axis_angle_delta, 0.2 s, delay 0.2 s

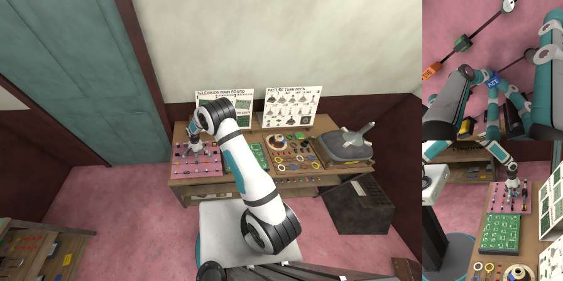R 576 245 34, 0 0 -100, 100 0 0, 12, tips 0 -14 145, 102 -33 138, 7 12 146, -7 12 145, -102 -33 138. Base. Camera 17 183 909, 61 -5 -79, -8 -100 0

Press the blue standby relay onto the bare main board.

position: -0.5 -1.6 2.3; gripper: 0.0; thumb: 0.0 2.3 -1.6; index: -0.1 0.0 0.1; middle: -1.1 -1.8 -1.4; ring: 1.1 -1.8 -1.4; little: 0.1 0.0 0.1
